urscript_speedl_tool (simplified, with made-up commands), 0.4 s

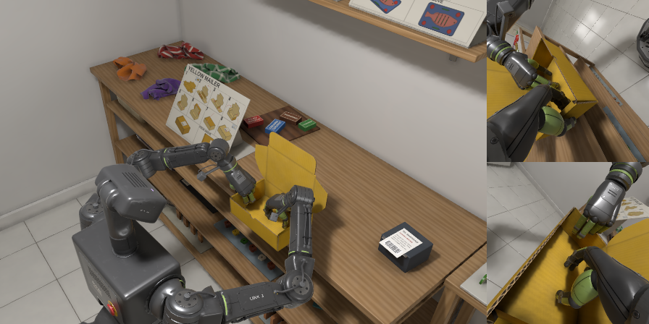R 115 1164 1169, 11 99 11, -66 -2 75, 50, tips 15 14 124, 23 80 125, 7 79 125, -10 40 66, -22 39 60. L -5 1141 1263, 12 92 36, -68 -19 71, 10, tips 17 -38 124, 23 -63 125, 6 -63 124, -10 -41 61, -21 -40 56. Base. Camera 2022, 0 61 79, 100 0 0

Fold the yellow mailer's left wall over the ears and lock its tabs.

right: speedl(in_tool([0.000, 0.000, 0.000, 0.00, 0.00, 0.00]), a=5)
right: rq_move(116)
right: set_thumb([0.001, -0.002, 0.002])
right: set_index([0.000, 0.000, 0.000])
right: set_middle([0.000, 0.000, 0.000])
right: set_ring([0.000, 0.000, 0.000])
right: set_little([0.000, 0.000, 0.000])
left: speedl(in_tool([0.000, 0.001, 0.000, 0.00, 0.00, 0.00]), a=5)
left: rq_move(254)
left: set_thumb([0.004, -0.027, -0.022])
left: set_index([-0.002, 0.015, -0.007])
left: set_middle([0.000, 0.012, -0.006])
left: set_ring([0.000, -0.002, -0.009])
left: set_little([-0.001, 0.000, -0.006])
set_base([0.000, 0.000, 0.000])
